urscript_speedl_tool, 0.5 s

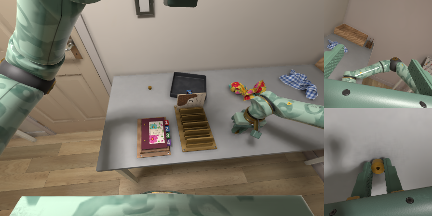R 361 569 279, -1 100 0, -100 -1 6, 20. L 117 20 225, 99 7 15, 17 -23 -96, 110. Base. Head 0 54. Camera 595, 0 81 59, 100 0 0

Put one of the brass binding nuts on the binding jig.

speedl(in_tool([0.001, 0.007, -0.014, 0.00, 0.00, -0.04]), a=5) # right
rq_move(255) # right
speedl(in_tool([0.000, 0.000, 0.000, 0.00, 0.00, 0.00]), a=5) # left
rq_move(0) # left
set_base([0.000, 0.000, 0.000])
set_head([0.00, 0.00])
